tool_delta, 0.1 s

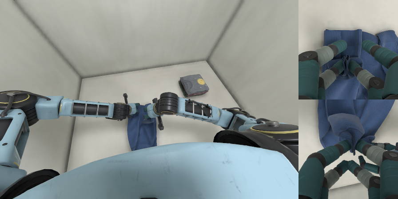R 5 523 210, -29 93 21, -94 -23 -26, 0, tips 18 -1 131, 19 15 131, -19 4 131, -19 -5 132. L -107 611 281, 11 88 46, 98 -18 11, 20, tips 19 27 131, 19 -10 131, -19 -11 133, -19 6 132. Base. Camera 1479, 0 87 50, 100 0 0

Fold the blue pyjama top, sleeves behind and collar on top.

R500500500t500531475i500454464m500458460r500543460 L485498499497506501499t500500500i500501500m500547459r500455457 B500500500
